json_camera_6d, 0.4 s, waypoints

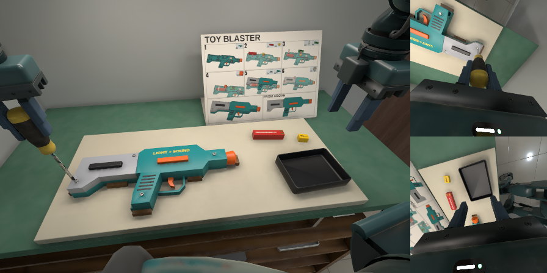R 277 -43 393, 1 73 68, 12 68 -72, 52. L -307 -11 351, 0 73 69, -95 21 -22, 29. Base. Head -19 43. Camera 460, 0 -73 -68
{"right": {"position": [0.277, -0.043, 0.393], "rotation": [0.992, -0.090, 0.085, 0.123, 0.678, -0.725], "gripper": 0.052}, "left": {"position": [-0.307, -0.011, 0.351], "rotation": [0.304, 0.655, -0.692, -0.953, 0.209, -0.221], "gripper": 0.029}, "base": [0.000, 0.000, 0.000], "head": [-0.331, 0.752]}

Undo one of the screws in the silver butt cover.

{"right": {"position": [0.277, -0.043, 0.393], "rotation": [0.992, -0.089, 0.085, 0.123, 0.678, -0.725], "gripper": 0.052}, "left": {"position": [-0.307, -0.007, 0.355], "rotation": [0.341, 0.648, -0.681, -0.940, 0.237, -0.246], "gripper": 0.000}, "base": [0.000, 0.000, 0.000], "head": [-0.331, 0.752]}
